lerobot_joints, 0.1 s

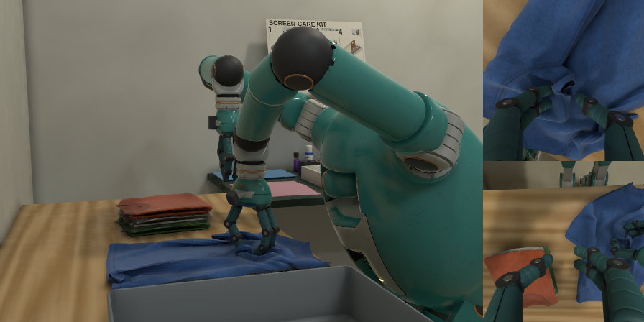R joints 137 74 -79 130 116 -88 -5, 370 -137 152, 0 0 -100, -1 100 0, 30, tips 0 -24 146, 12 24 147, -12 23 147. L joints 143 48 -106 125 -77 61 47, 371 37 22, 1 0 -100, 62 -79 1, 34, tips 0 26 146, 12 -25 146, -12 -25 146. Torso joints 351. Base. Camera 711 1057 357, -30 -94 -14, -95 30 0
{"right_j1.pos": 136.9, "right_j2.pos": 74.1, "right_j3.pos": -79.3, "right_j4.pos": 129.6, "right_j5.pos": 116.2, "right_j6.pos": -88.3, "right_j7.pos": -5.2, "right_grip.pos": 24, "right_thumb_x.pos": 0.0, "right_thumb_y.pos": -24.3, "right_thumb_z.pos": 145.7, "right_index_x.pos": 11.5, "right_index_y.pos": 23.6, "right_index_z.pos": 146.7, "right_middle_x.pos": -11.5, "right_middle_y.pos": 22.9, "right_middle_z.pos": 146.8, "left_j1.pos": 142.8, "left_j2.pos": 48.5, "left_j3.pos": -106.3, "left_j4.pos": 125.3, "left_j5.pos": -77.2, "left_j6.pos": 60.9, "left_j7.pos": 46.6, "left_grip.pos": 27, "left_thumb_x.pos": 0.0, "left_thumb_y.pos": 26.2, "left_thumb_z.pos": 145.7, "left_index_x.pos": 11.5, "left_index_y.pos": -24.9, "left_index_z.pos": 146.3, "left_middle_x.pos": -11.5, "left_middle_y.pos": -25.0, "left_middle_z.pos": 146.4, "t1.pos": 350.6, "forward.pos": 0.0, "left.pos": 0.0, "turn_left.pos": 0.0}

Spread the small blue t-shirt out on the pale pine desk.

{"right_j1.pos": 136.9, "right_j2.pos": 74.1, "right_j3.pos": -79.2, "right_j4.pos": 129.6, "right_j5.pos": 116.2, "right_j6.pos": -88.3, "right_j7.pos": -5.2, "right_grip.pos": 24, "right_thumb_x.pos": 0.0, "right_thumb_y.pos": -24.3, "right_thumb_z.pos": 145.1, "right_index_x.pos": 11.5, "right_index_y.pos": 22.8, "right_index_z.pos": 146.9, "right_middle_x.pos": -11.5, "right_middle_y.pos": 22.5, "right_middle_z.pos": 146.3, "left_j1.pos": 142.8, "left_j2.pos": 48.5, "left_j3.pos": -106.3, "left_j4.pos": 125.2, "left_j5.pos": -77.2, "left_j6.pos": 60.9, "left_j7.pos": 46.6, "left_grip.pos": 22, "left_thumb_x.pos": 0.0, "left_thumb_y.pos": 21.2, "left_thumb_z.pos": 145.7, "left_index_x.pos": 11.5, "left_index_y.pos": -20.9, "left_index_z.pos": 146.3, "left_middle_x.pos": -11.5, "left_middle_y.pos": -21.0, "left_middle_z.pos": 146.4, "t1.pos": 350.6, "forward.pos": 0.0, "left.pos": 0.2, "turn_left.pos": 0.0}
